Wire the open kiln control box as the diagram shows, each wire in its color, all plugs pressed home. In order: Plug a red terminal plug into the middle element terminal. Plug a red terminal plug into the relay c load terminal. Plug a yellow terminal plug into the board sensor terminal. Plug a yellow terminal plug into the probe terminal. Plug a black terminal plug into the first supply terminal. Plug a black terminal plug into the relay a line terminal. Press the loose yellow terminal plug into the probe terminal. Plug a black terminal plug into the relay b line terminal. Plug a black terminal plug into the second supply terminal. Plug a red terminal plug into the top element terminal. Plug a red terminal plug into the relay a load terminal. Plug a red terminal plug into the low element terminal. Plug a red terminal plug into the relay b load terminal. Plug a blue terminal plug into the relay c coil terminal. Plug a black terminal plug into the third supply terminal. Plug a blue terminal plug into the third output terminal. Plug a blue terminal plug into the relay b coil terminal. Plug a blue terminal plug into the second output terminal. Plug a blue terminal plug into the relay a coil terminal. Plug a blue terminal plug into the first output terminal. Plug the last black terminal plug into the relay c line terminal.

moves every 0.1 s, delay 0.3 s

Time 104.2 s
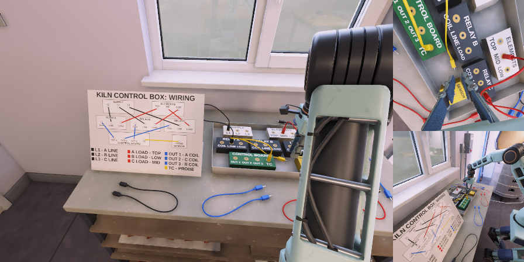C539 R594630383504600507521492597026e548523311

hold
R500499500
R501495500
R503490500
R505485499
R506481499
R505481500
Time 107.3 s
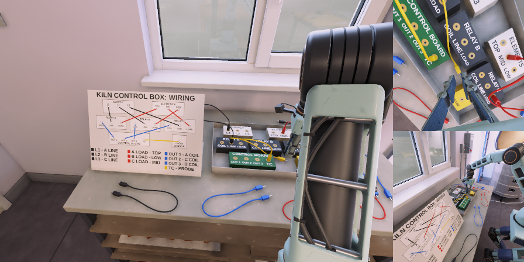C539 R588631382502600504533496594018e546523312

R500511500
R500509500
R500507500
R500506500
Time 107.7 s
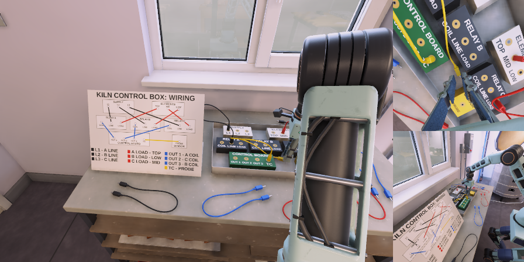C539 R588636382502600503533496594018e546525313

R500506500
R501505500
hold
hold
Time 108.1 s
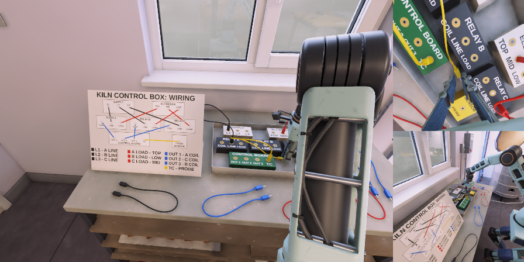C539 R588639382502600504533496594018e547526315

R503501499500500500482
hold
R502501499
hold
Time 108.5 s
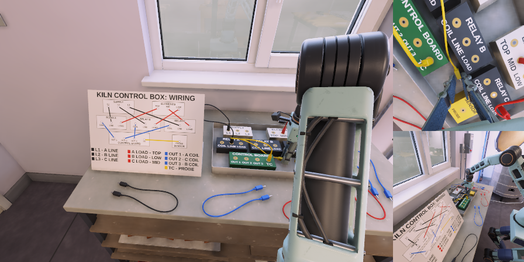C539 R588639382502600504532496594015e547526315

hold
hold
hold
hold
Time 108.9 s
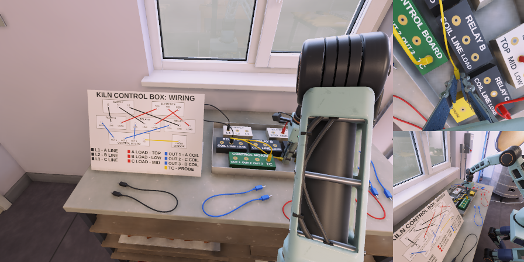C539 R588639382502600503533496594011e547526315

hold
R500497500
R500493500
R502486500
R503482500e497496496
R504479501
R505479503
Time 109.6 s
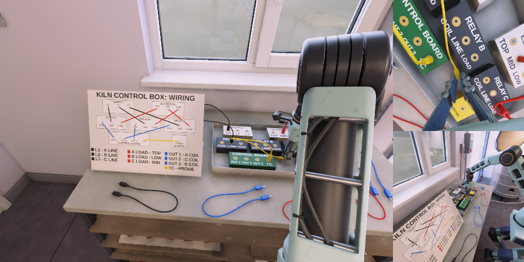C539 R588637382502600504533496594011e547525314

R508484506499497498500
R510491508498493496500
R512497511497490495500
R514499514497488493500
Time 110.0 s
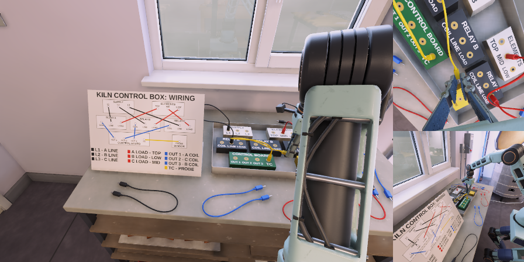C539 R591629383502600504532496595011e547524312

R514501514497488493500
R513502512497489494500
R511506509498493496500
R509509505500496498500
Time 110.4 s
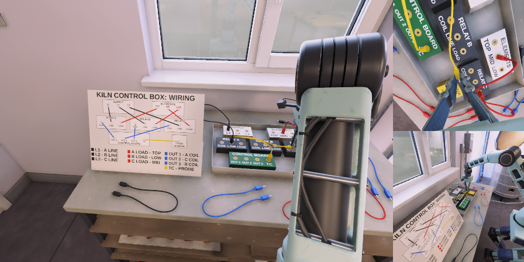C539 R596627388510599500517498599011e547528317

R506508503
R504506501500500499500
R502504501
hold
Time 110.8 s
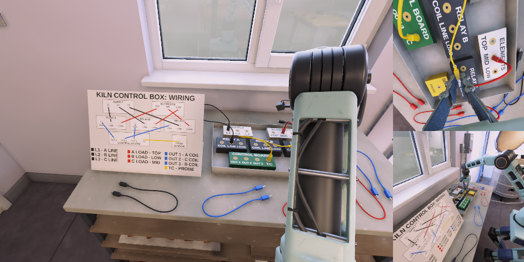C539 R600630391515599499507500600011e549532320

hold
R500499500500500500515
hold
R500500500
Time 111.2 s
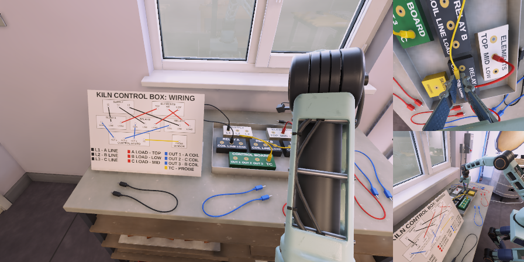C539 R601631392516599499508500600011e549533321

hold
hold
hold
R500499500
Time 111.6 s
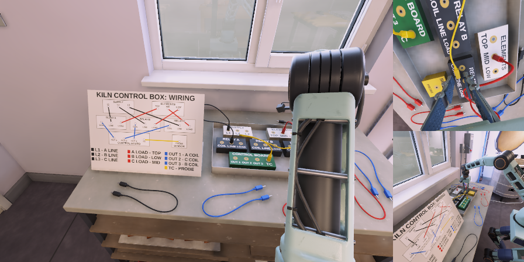C539 R601631392516599498508500600026e549533321

R498495500500500499500
R496491500500500497500
R490489500500500490500
R483489501499500483500
R476490501498500476500
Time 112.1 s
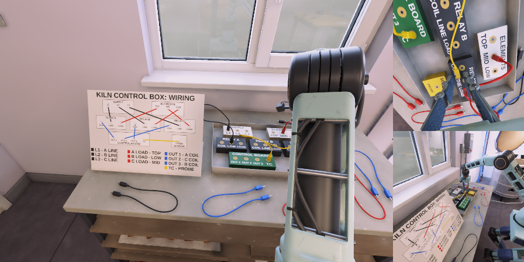C539 R600629392518598499508500600026e547531320

R475494501497500474500e439507502
R476496501497500475500
R479497501498500478500
R487498500499500485500
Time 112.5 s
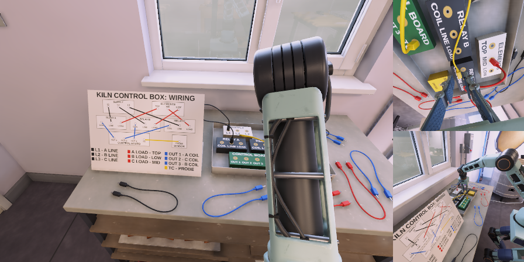C539 R592625392546589497508500600026e527530320

R493500500499500491500
R497500500
hold
R500500500500500500500
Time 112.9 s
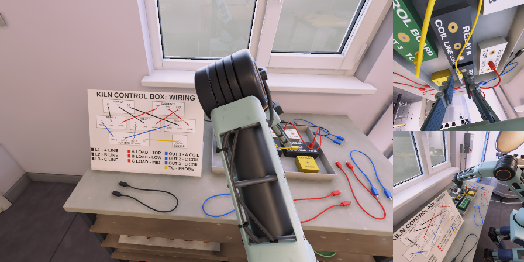C539 R585624392566575495508500600026e512535320

hold
R501501501
R507501500
R513502500500499499500
R517505500
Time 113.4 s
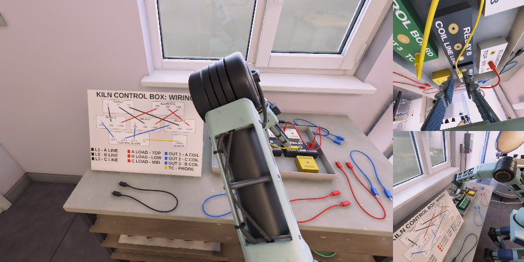C539 R585625392567574495508500600026e511536321

R516508500
R513510500500499499500
R509510500
R506509500
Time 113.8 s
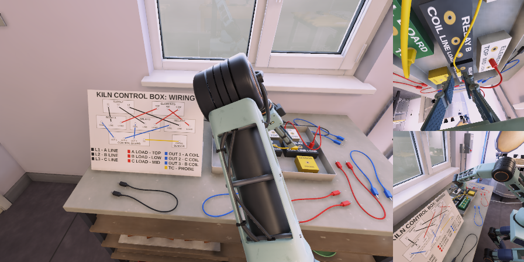C539 R591626392567574495507500600026e513536322

R504508500
R502507500
R501505500
hold
